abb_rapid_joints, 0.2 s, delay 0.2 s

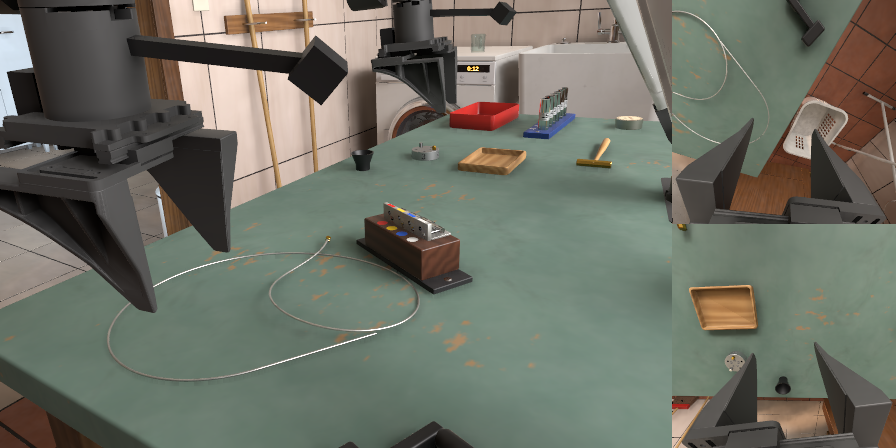R joints 1 29 68 87 90 -2, 398 -297 127, -7 -1 -100, -6 100 -1, 75. L joints -1 22 78 78 88 4, 397 296 122, 5 -3 -100, -9 100 -3, 75. Camera 175 524 259, 43 -83 -36, -90 -44 -5
T_ROB_R: MoveAbsJ [1.1,28.9,67.6,87.2,90.5,-2.4], vmax, fine, tool0;
T_ROB_R: g_MoveTo 75.0;
T_ROB_L: MoveAbsJ [-0.7,21.8,77.8,77.7,88.5,4.5], vmax, fine, tool0;
T_ROB_L: g_MoveTo 75.0;

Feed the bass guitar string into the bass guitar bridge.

T_ROB_L: MoveAbsJ [-0.3,22.2,78.4,77.7,88.3,8.3], vmax, fine, tool0;
